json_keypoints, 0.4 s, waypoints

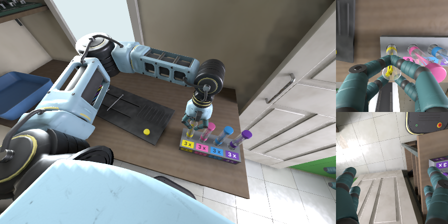R 327 -386 250, 0 0 -100, 0 100 0, 112, tips 19 -66 131, 19 66 131, -19 66 131, -19 -66 131. L 374 40 173, 0 0 -100, 20 -98 0, 0, tips 19 2 130, 19 -5 130, -19 -12 130, -19 11 130. Base. Head 26 53. Camera 119 31 566, 53 26 -80, 44 -90 0
{"right": {"points": [327.6, -385.7, 370.4, 327.3, -451.4, 250.3, 327.3, -319.7, 250.6], "thumb": [18.6, -65.8, 131.2], "index": [18.6, 65.7, 131.2], "middle": [-18.6, 65.7, 131.2], "ring": [-18.6, -65.7, 131.2]}, "left": {"points": [373.3, 40.4, 292.8, 375.6, 30.1, 172.8, 371.7, 49.7, 172.7], "thumb": [19.0, 1.8, 129.7], "index": [18.6, -5.1, 130.0], "middle": [-18.6, -11.7, 130.3], "ring": [-18.6, 11.2, 130.5]}, "base": [0.0, 0.0, 0.000], "head": [0.454, 0.933]}

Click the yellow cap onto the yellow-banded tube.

{"right": {"points": [327.5, -385.2, 370.7, 327.3, -451.0, 250.7, 327.3, -319.3, 250.8]}, "left": {"points": [398.7, 46.1, 314.6, 393.5, 34.4, 194.8, 389.6, 54.0, 194.8], "thumb": [18.2, -1.3, 128.4], "index": [18.6, 1.9, 126.8], "middle": [-18.6, -3.8, 127.3], "ring": [-18.6, 3.0, 127.4]}, "base": [0.0, -0.2, 0.000]}
